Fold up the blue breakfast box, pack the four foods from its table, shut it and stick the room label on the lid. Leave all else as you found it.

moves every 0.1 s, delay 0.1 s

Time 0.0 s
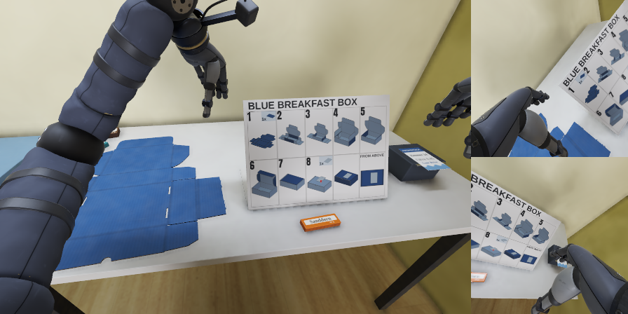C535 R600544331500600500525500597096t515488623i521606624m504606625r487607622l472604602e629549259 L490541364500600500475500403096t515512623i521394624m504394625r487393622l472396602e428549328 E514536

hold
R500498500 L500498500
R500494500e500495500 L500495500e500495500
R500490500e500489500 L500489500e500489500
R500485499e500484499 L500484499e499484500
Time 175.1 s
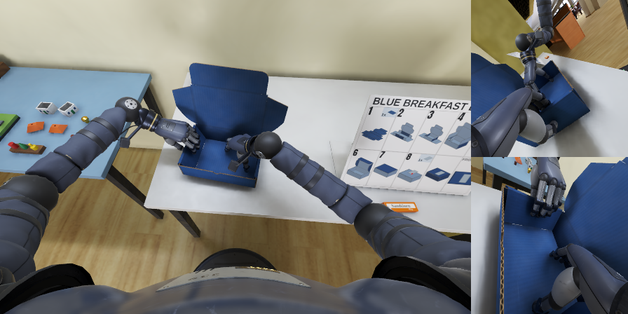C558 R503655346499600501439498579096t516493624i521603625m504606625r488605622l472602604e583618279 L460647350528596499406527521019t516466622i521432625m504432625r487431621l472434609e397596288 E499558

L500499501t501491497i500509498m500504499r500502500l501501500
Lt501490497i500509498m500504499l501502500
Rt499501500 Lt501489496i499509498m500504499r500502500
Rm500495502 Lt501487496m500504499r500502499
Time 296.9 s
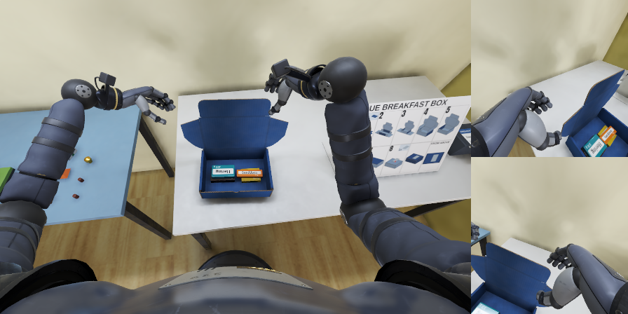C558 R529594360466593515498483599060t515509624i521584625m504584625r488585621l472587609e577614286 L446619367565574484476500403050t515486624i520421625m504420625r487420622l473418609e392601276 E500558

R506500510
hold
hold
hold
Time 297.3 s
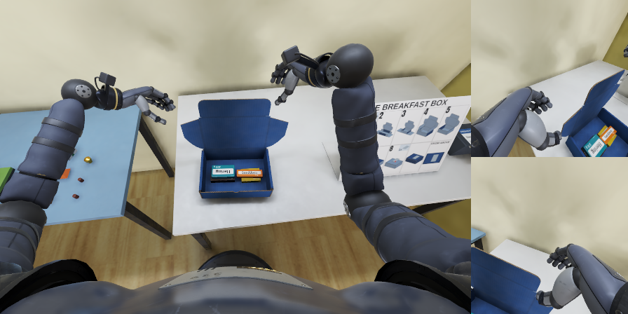C558 R531593364466593516498483599060t515509624i521584625m504584625r488585621l472587609e577613287 L446619367565574484475500403050t515486624i520421625m504420625r487420622l473418609e392601276 E500558

R494508502499500500500t500504500i500497500m500497500r500497500l500496500
R488517504t500506500i500491500m500491500r500491500l500491500 L500500499
R485521504t500506500i500490500m500489500r500490500l500495500 L500500499
R485521503t500508500i500493500m500493500l500493500
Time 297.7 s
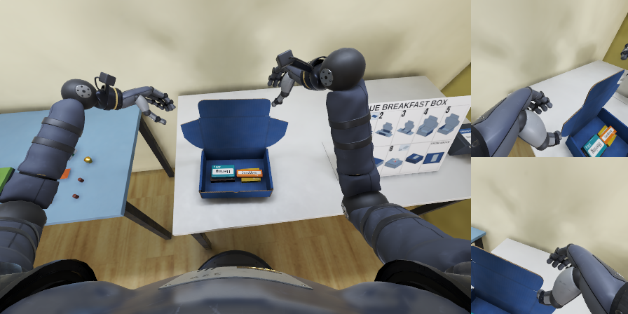C558 R527599365466593515498484599047t515514624i521576625m504576625r488577621l472580609e575615285 L446619367565574484476500403050t515486624i520421625m504420625r487420622l473418609e391601276 E500558

R485521503t500511500i500495500m500495500r500495500
R486519502t500510500i500492500m500492500r500492500l500492500e500504495
R492512500t500510500i500488500m500488500r500489500l500488500e505502496
R498504499502500500500t500503500i500495500m500495500r500496500l500495500
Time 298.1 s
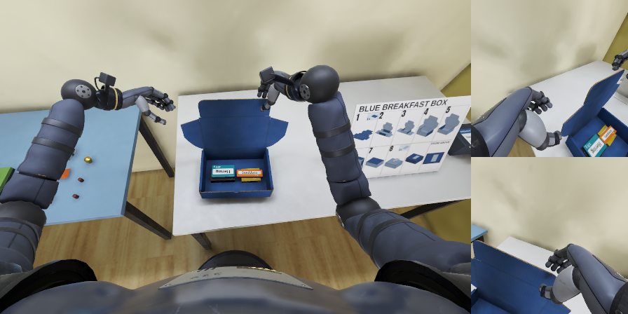C558 R522607366466593515498484599029t515525624i521569625m504568625r488569621l472572609e574617283 L446619367565574484476500403050t515486624i520421625m504420625r487420622l473418609e392601276 E500558

R500500497t500503500i500494500m500495500r500496500l500495500
R500499497502500501500t500503500i500495500m500495500r500496500l500494500
Ri500494500l500494500
Rt500504500i500494500m500495500r500496500l501494500
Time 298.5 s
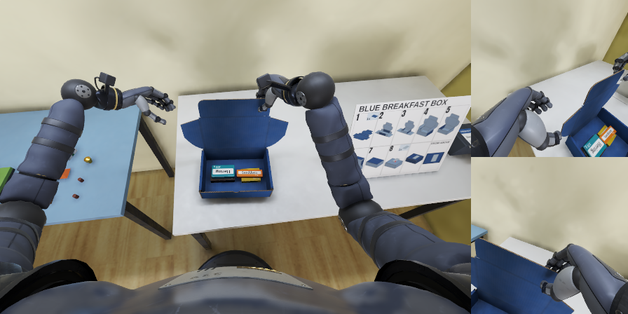C558 R521607366465592517498481598016t515530624i521560626m504560625r488563621l472563609e575618281 L446619367565574484475500403050t515486624i520421625m504420625r487420622l473418609e391601276 E500558

R501500500t500504500i500494500m500495500r500496500l501494500
R501500498501500500500t500504500i500494500m500495500r500496500l500494500
R501501489508500500500t500504500i500494499m500495500r500495500l500495500
R501503480515500500500t500504500m500495500r500495500
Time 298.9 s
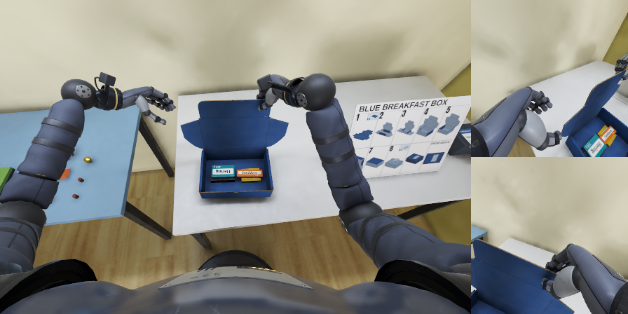C558 R521607365465592519498479598005t515534624i521554626m504554625r488558621l472556609e576619278 L446619367565574483475500403050t515486624i520421625m504420625r487420622l473418609e392601275 E500558

R501505477518500500500t500504500i500498500r500495500l500498500
R500507479519500501500t500507498i499495498m501498499r500492500l500495500
R500511482520500501500t502522490i498485493m501495496
R500514484520500500500t504534481i498477488m501490494
